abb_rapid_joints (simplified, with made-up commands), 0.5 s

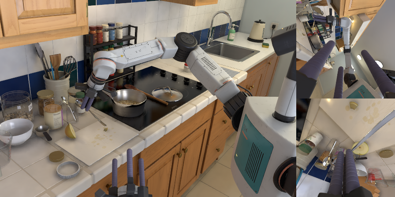R joints 135 49 47 92 71 87 -40, 708 -379 1036, 34 -20 -92, -69 60 -39, 8. L joints 85 51 71 108 65 -67 -37, 540 1 1058, 0 -88 47, 0 47 88, 82. Torso joints 662. Camera 598 690 1618, -13 -89 -44, -99 11 8
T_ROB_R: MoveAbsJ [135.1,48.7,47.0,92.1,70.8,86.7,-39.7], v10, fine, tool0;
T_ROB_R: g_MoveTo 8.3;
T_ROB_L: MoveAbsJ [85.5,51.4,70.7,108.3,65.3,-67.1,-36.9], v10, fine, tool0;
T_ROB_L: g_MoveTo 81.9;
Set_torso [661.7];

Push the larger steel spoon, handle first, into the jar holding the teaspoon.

T_ROB_R: MoveAbsJ [142.4,55.4,43.6,101.0,49.6,73.8,-31.8], v200, fine, tool0;
T_ROB_R: g_MoveTo 0.0;
T_ROB_L: MoveAbsJ [85.5,51.4,70.7,108.2,65.3,-67.1,-36.9], v10, fine, tool0;
